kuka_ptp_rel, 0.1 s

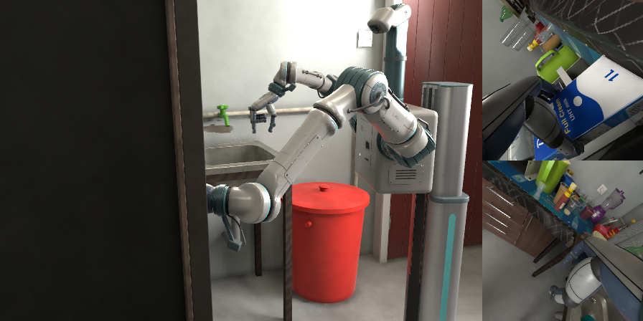R joints 151 67 60 126 -56 -90 74, 450 -175 172, -3 -1 -100, 99 17 -3, 23, tips 15 18 122, 15 77 123, 6 36 87, -8 32 78, -18 32 70. L joints 139 33 -20 83 -81 67 -76, 699 496 125, 90 43 4, -43 90 1, 85, tips 15 6 122, 22 -97 121, 5 -92 124, -12 -93 121, -28 -102 97. Torso joints 609. Camera 486 1284 406, 3 -97 -23, -100 -2 -3

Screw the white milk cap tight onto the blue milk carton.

R: GRIP(23.5)
L: PTP_REL {A1 -0.31, A2 0.02, A3 0.17, A4 -0.20, A5 0.08, A6 0.01, A7 -0.06}
L: GRIP(70.3)
